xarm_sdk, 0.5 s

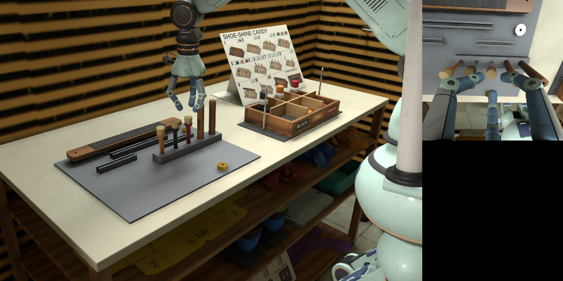R 495 255 150, -1 -1 -100, -46 -89 1, 34, tips 0 -26 147, 22 12 146, -22 13 147. Base. Camera -284 945 527, 64 -64 -43, -70 -71 2
arm.set_servo_cartesian([495.0, 254.8, 149.7, 179.5, 0.1, -27.4])
arm.set_gripper_position(206)
arm.move_thumb(0.0, -25.7, 146.8)
arm.move_index(21.5, 12.5, 146.4)
arm.move_middle(-21.6, 12.8, 147.0)
base.move(0.0, 0.0, 0.0)

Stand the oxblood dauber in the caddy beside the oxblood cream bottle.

arm.set_servo_cartesian([495.2, 255.8, 141.0, 179.7, 0.1, -27.4])
arm.set_gripper_position(207)
arm.move_thumb(0.0, -25.8, 146.8)
arm.move_index(21.0, 11.7, 146.4)
arm.move_middle(-21.8, 12.2, 146.9)
base.move(0.0, -0.1, 0.0)
